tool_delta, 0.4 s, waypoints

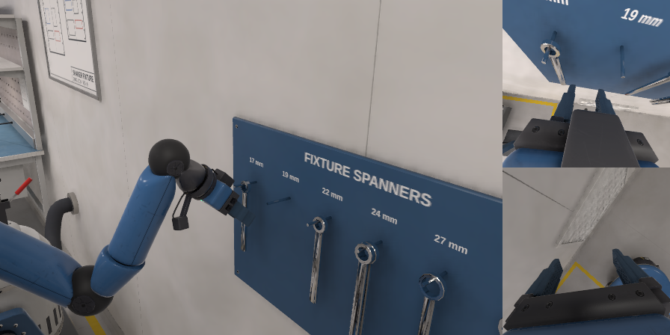R -1 835 612, 31 92 23, -9 27 -96, 94. L -21 402 842, 57 70 43, 60 0 -80, 40. Camera 1732, 0 33 94, 100 0 0

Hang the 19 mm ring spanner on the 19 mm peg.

R500500500 L506658500500493500500
